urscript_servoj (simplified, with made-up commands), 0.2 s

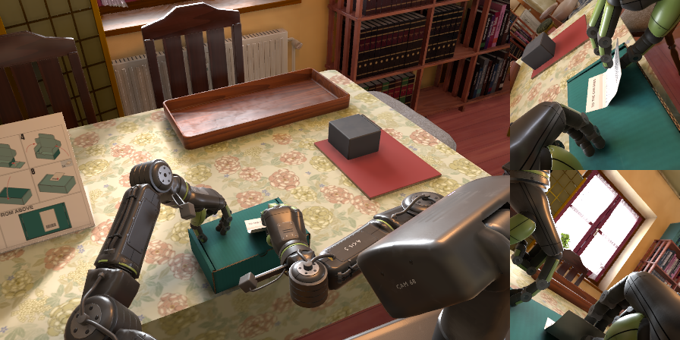R joints 78 7 -92 113 -7 -113 91, 506 37 868, 73 -9 -68, 67 -9 73, 7, tips 15 37 125, 21 57 126, 4 59 126, -12 59 122, -27 62 109. L joints 80 35 -63 71 100 -79 -41, 571 149 837, 0 -1 -100, -26 96 -1, 30, tips 15 -24 124, 23 -69 125, 6 -68 125, -10 -40 66, -22 -39 60. Torso joints 230. Base. Camera -175 294 1544, 77 -26 -58, -35 -93 -5
right: servoj([1.3620, 0.1267, -1.6034, 1.9655, -0.1136, -1.9648, 1.5908])
right: rq_move(238)
right: set_thumb([0.015, 0.037, 0.125])
right: set_index([0.021, 0.057, 0.126])
right: set_middle([0.004, 0.059, 0.126])
right: set_ring([-0.012, 0.059, 0.122])
right: set_little([-0.027, 0.062, 0.109])
left: servoj([1.3993, 0.6082, -1.1014, 1.2376, 1.7408, -1.3786, -0.7239])
left: rq_move(177)
left: set_thumb([0.015, -0.024, 0.124])
left: set_index([0.023, -0.069, 0.125])
left: set_middle([0.006, -0.068, 0.125])
left: set_ring([-0.010, -0.040, 0.066])
left: set_little([-0.022, -0.039, 0.060])
set_torso([0.230])
set_base([0.000, 0.000, 0.0000])

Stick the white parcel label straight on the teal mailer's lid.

right: servoj([1.3751, 0.1227, -1.6197, 1.9654, -0.0984, -1.9702, 1.6103])
right: rq_move(255)
right: set_thumb([0.015, 0.043, 0.125])
right: set_index([0.021, 0.051, 0.126])
right: set_middle([0.004, 0.053, 0.126])
right: set_ring([-0.012, 0.053, 0.122])
right: set_little([-0.027, 0.058, 0.109])
left: servoj([1.3903, 0.6067, -1.1036, 1.2323, 1.7413, -1.3745, -0.7307])
left: rq_move(174)
left: set_index([0.024, -0.070, 0.125])
left: set_middle([0.007, -0.071, 0.126])
left: set_little([-0.021, -0.039, 0.060])
set_torso([0.228])
set_base([0.000, 0.000, -0.0001])
